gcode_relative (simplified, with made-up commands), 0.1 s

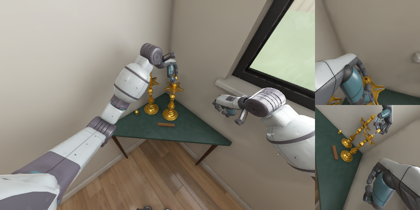R 574 -325 298, 20 -28 -94, 82 58 0, 0, tips 24 45 133, 27 71 136, 9 55 93. L 751 -47 385, -8 -42 -90, -98 21 -1, 14, tips 25 -33 134, 26 -81 136, 9 -55 79. Base. Head 6 48. Camera 135 8 804, 67 7 -74, 10 -100 0

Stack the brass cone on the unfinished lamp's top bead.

T2 G91 G1 X0.3 Y0.9 Z-2.6 A0.0 B0.0 C0.0 S0.0
